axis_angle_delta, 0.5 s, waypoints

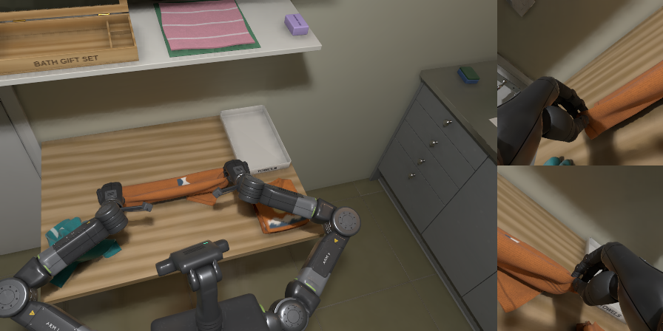R 635 -204 108, 35 0 -94, 94 0 35, 0, tips 17 48 121, 23 59 125, 4 55 124, -12 53 122, -27 55 109. L 635 182 107, 34 0 -94, -94 0 -34, 0, tips 17 -44 122, 22 -58 125, 4 -54 124, -12 -52 122, -28 -54 109. Base. Camera -181 93 1244, 58 -26 -77, -30 -95 9

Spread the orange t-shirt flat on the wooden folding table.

right position: 0.0 0.1 -0.9; rotation: 0.08 -1.00 -0.01 0.9; thumb: 0.2 1.9 -1.0; index: -0.3 -1.7 -0.7; middle: 0.0 -0.3 -0.2; ring: 0.0 0.1 0.0; little: 0.0 0.1 0.0
left position: -0.1 0.0 -0.9; rotation: -0.17 -0.99 -0.02 1.1; gripper: 0.1; thumb: 0.2 -2.2 -1.1; index: -0.2 1.6 -0.7; middle: 0.0 0.4 -0.2; ring: 0.0 -0.1 0.0; little: 0.0 -0.1 0.0
base: 0.0 0.0 0.0
